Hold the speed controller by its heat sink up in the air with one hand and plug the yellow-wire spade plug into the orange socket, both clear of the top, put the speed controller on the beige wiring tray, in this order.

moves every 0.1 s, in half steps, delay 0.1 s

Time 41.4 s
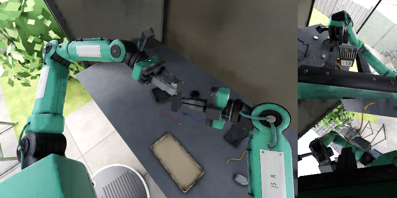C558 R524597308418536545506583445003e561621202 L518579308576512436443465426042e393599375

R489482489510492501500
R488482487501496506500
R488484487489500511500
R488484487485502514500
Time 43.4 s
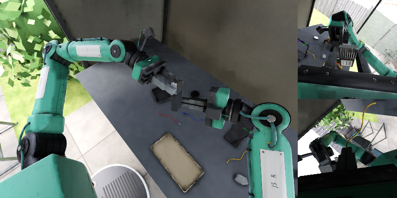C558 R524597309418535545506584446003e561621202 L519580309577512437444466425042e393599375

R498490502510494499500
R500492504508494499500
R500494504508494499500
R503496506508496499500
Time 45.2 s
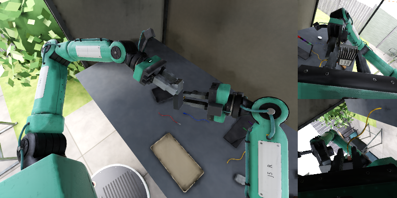C558 R526598312417534544513589456020e559623207 L519581310578515439445468423039e392598374

R502498496
R517490488
R534482478
R547474470
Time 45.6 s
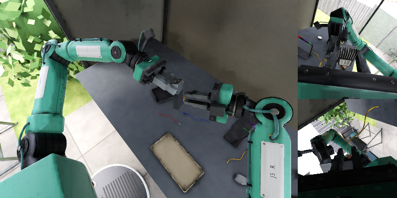C558 R530596310417534544513589456020e560622206 L519581310578514439445468423039e392598374

R551468468 L501502494
R551462468 L507524487499502506500
R545462471 L514548480497504512500
R537466476 L518560478497504523500
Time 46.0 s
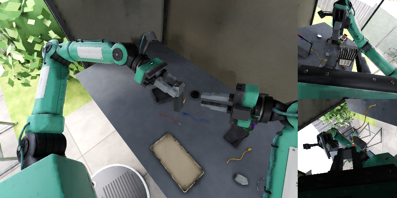C558 R540589304417534544513589456020e560617204 L521586308576517438446465424039e394599375

R530470480 L517562476496506533500
R517480488 L513558476496506539500e544494499
R503492494 L511554477496506539500e546492497
L512554481496504539500e545482493
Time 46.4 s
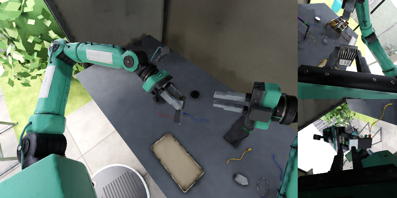C558 R545586302417534544513589456020e560614204 L524600304567534434454449427039e402597374

L512552481498504538500
L512552479498502538500
R500498496 L512552479500502538500
L510552481500500538500
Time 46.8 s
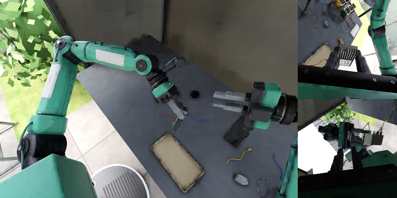C558 R545585302417534544513589456020e560614204 L527611300554550432469437429039e412593372

L510552483500498538500e552478484
L510552481502498538500e554482484
L510550481504498538500e561498485
L510552481505496540500
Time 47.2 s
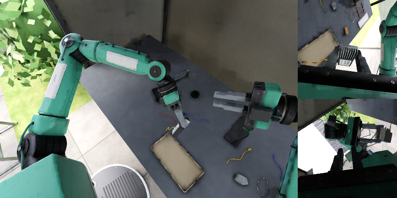C558 R545586302417534544513589456020e560614204 L530624296536565433492431428039e423590369

L510550483506496538500
L510550483506496538500
L508552483508494537500
L510550485510494537500
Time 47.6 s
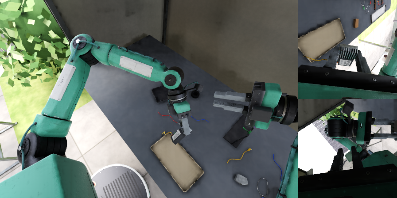C558 R545585302417534544513589456020e560614204 L532634293521575437511434425039e435587365

L510550485510494537500
L510550483512492535500e567510470
L508550483514492535500
L508548483514492535500
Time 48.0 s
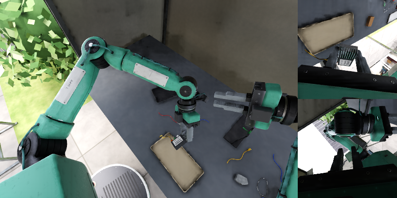C558 R545585302417534544513589456020e560614204 L534645290502583444531447421039e448588358

L508548483514490535500
L508548481516490534500
L508546479518490532500e566526458
L506546479520492530500e563528456
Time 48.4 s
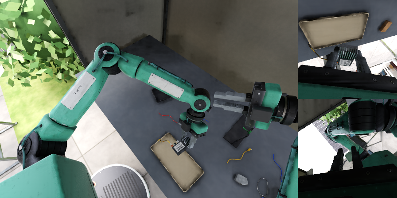C558 R545585302417534544513589456020e560614204 L537656286484587454548466419039e461589349

L506548479520490532500e564520446
L507546477520490532500e564522442
L507548473522492530500e562542447
L512560466519494522500
